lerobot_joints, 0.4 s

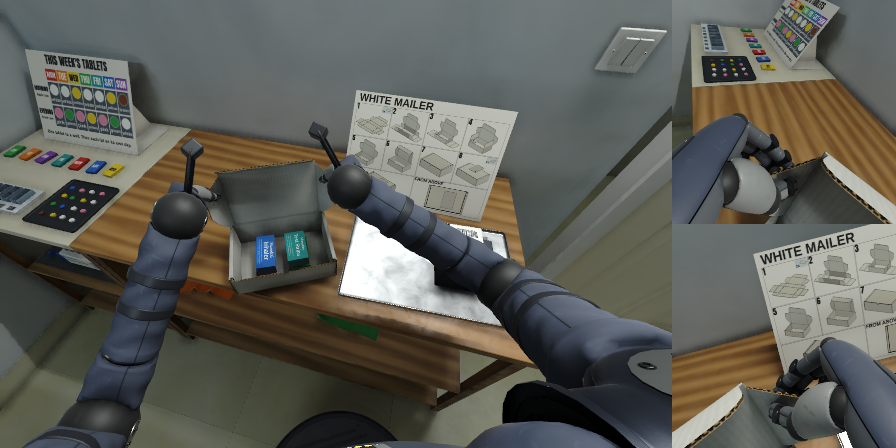R joints 39 25 -45 108 0 -87 118, 632 -124 192, 59 42 -69, 55 -83 -4, 2, tips 15 38 124, 21 54 125, 4 55 125, -13 56 123, -28 52 109. L joints 28 13 -28 109 -9 -85 101, 631 135 191, 59 -42 -69, -55 -83 5, 0, tips 15 -41 124, 21 -56 125, 4 -55 125, -13 -54 122, -27 -53 110. Torso joints 728. Base. Head -14 50. Camera 124 -19 635, 62 -16 -77, -24 -97 0
{"right_j1.pos": 39.5, "right_j2.pos": 24.7, "right_j3.pos": -45.3, "right_j4.pos": 107.9, "right_j5.pos": -0.1, "right_j6.pos": -87.4, "right_j7.pos": 118.5, "right_grip.pos": 2, "right_thumb_x.pos": 14.8, "right_thumb_y.pos": 37.5, "right_thumb_z.pos": 124.4, "right_index_x.pos": 20.7, "right_index_y.pos": 54.4, "right_index_z.pos": 125.3, "right_middle_x.pos": 4.2, "right_middle_y.pos": 55.3, "right_middle_z.pos": 125.0, "right_ring_x.pos": -13.0, "right_ring_y.pos": 55.6, "right_ring_z.pos": 122.9, "right_little_x.pos": -28.3, "right_little_y.pos": 51.6, "right_little_z.pos": 109.3, "left_j1.pos": 28.5, "left_j2.pos": 13.0, "left_j3.pos": -27.7, "left_j4.pos": 108.6, "left_j5.pos": -9.3, "left_j6.pos": -85.0, "left_j7.pos": 100.7, "left_grip.pos": 0, "left_thumb_x.pos": 15.0, "left_thumb_y.pos": -40.8, "left_thumb_z.pos": 123.5, "left_index_x.pos": 20.9, "left_index_y.pos": -55.6, "left_index_z.pos": 125.2, "left_middle_x.pos": 3.7, "left_middle_y.pos": -55.1, "left_middle_z.pos": 124.8, "left_ring_x.pos": -12.6, "left_ring_y.pos": -54.2, "left_ring_z.pos": 121.6, "left_little_x.pos": -27.2, "left_little_y.pos": -52.7, "left_little_z.pos": 109.6, "t1.pos": 728.2, "forward.pos": 0.0, "left.pos": 0.0, "turn_left.pos": 0.0, "pan.pos": -14.1, "tilt.pos": 50.0}

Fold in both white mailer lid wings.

{"right_j1.pos": 40.5, "right_j2.pos": 18.5, "right_j3.pos": -48.4, "right_j4.pos": 106.5, "right_j5.pos": -6.4, "right_j6.pos": -95.2, "right_j7.pos": 122.6, "right_grip.pos": 11, "right_thumb_x.pos": 14.9, "right_thumb_y.pos": 30.2, "right_thumb_z.pos": 124.3, "right_index_x.pos": 20.8, "right_index_y.pos": 63.3, "right_index_z.pos": 126.0, "right_middle_x.pos": 4.1, "right_middle_y.pos": 60.6, "right_middle_z.pos": 125.2, "right_ring_x.pos": -12.8, "right_ring_y.pos": 60.7, "right_ring_z.pos": 121.6, "right_little_x.pos": -28.0, "right_little_y.pos": 63.0, "right_little_z.pos": 110.1, "left_j1.pos": 32.6, "left_j2.pos": 12.6, "left_j3.pos": -36.8, "left_j4.pos": 107.5, "left_j5.pos": -13.4, "left_j6.pos": -92.4, "left_j7.pos": 111.1, "left_grip.pos": 1, "left_thumb_x.pos": 14.5, "left_thumb_y.pos": -39.2, "left_thumb_z.pos": 123.5, "left_index_x.pos": 21.4, "left_index_y.pos": -56.9, "left_index_z.pos": 125.1, "left_middle_x.pos": 3.6, "left_middle_y.pos": -56.9, "left_middle_z.pos": 124.7, "left_ring_x.pos": -12.4, "left_ring_y.pos": -56.4, "left_ring_z.pos": 122.1, "left_little_x.pos": -27.1, "left_little_y.pos": -54.6, "left_little_z.pos": 109.6, "t1.pos": 727.9, "forward.pos": 0.0, "left.pos": 0.0, "turn_left.pos": 0.0, "pan.pos": -14.0, "tilt.pos": 50.0}
